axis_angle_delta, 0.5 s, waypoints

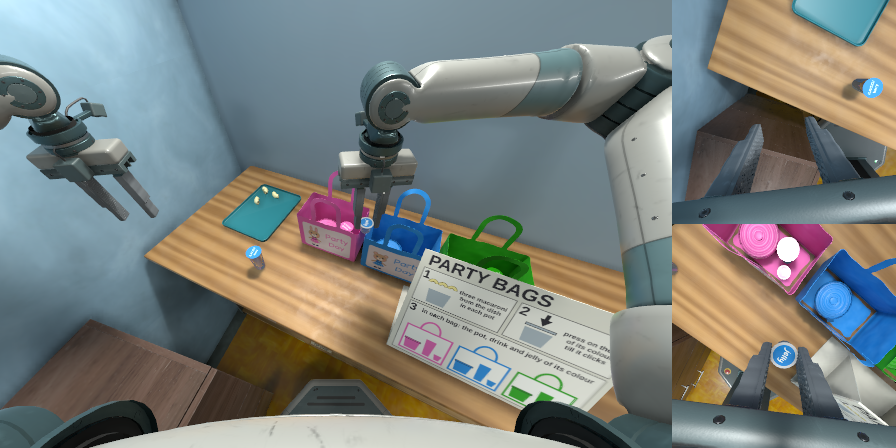R 470 -67 285, 0 1 -100, 11 -99 -1, 31. L 494 461 289, 0 0 -100, 15 -99 0, 54. Base. Head 0 49. Camera 134 2 661, 66 0 -75, 0 -100 0

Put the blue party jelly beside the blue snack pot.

right position: 2.0 -13.0 3.0; rotation: -0.18 -0.01 0.98 4.1; gripper: 2.6
left position: 0.0 0.0 0.0; rotation: 0.17 0.11 0.98 0.5
base: 0.0 0.0 0.1
